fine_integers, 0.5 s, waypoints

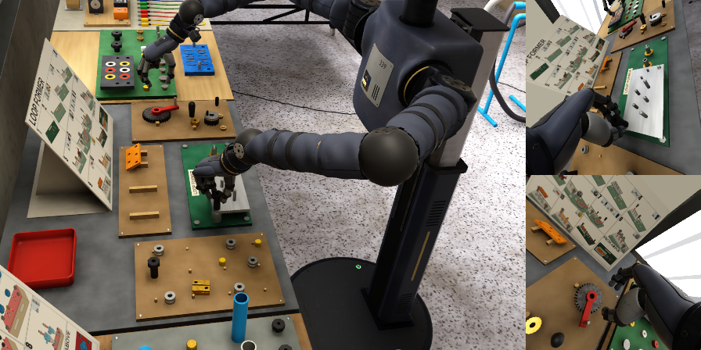R 621 -366 112, 0 0 -100, 99 16 0, 42, tips 15 18 124, 24 75 125, 6 75 125, -10 40 66, -21 39 60. L 521 136 79, 1 0 -100, -60 80 0, 18, tips 19 -28 124, 26 -65 126, 5 -59 124, -11 -43 56, -22 -42 51. Base. Camera 684 1109 890, -21 -77 -60, -97 21 8
62065,-36613,11176,20372,23884,25,4173,1506,1838,12403,2372,7491,12499,606,7533,12480,-995,4026,6605,-2145,3902,5998,52098,13552,7897,-9963,29736,-22,1842,1907,-2840,12445,2584,-6466,12586,451,-5898,12448,-1053,-4306,5556,-2205,-4158,5085,0,0,0

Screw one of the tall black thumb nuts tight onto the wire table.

62020,-36629,11184,20416,23887,134,4140,1502,1835,12399,2374,7529,12555,609,7500,12543,-1019,3987,6546,-2075,3888,5944,51899,13401,7867,-9920,29797,39,4076,1576,-1980,12446,2498,-7440,12582,662,-7464,12554,-1048,-4049,6339,-2090,-3927,5759,-6,-3,-4
